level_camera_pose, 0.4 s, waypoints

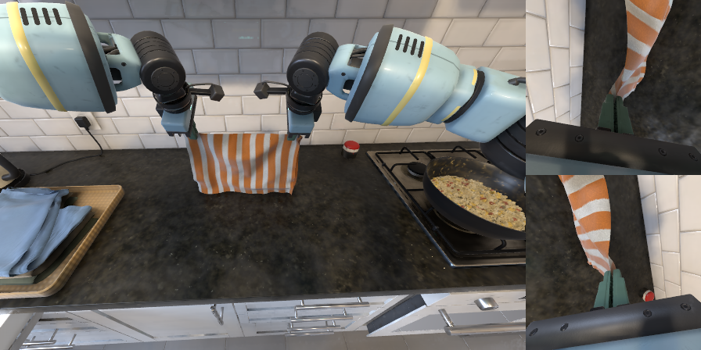R 76 261 451, -3 88 47, 0 -47 88, 2. L -186 260 455, -6 88 46, -2 46 -89, 2. Base. Head 0 42. Camera 1410, 0 67 74, 100 0 0
R519565363497588547500453588002 L453565364494588546498546411002 B500500500 E500500

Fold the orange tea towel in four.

R519569357497589546500454589000 L453568358494589546499546411000
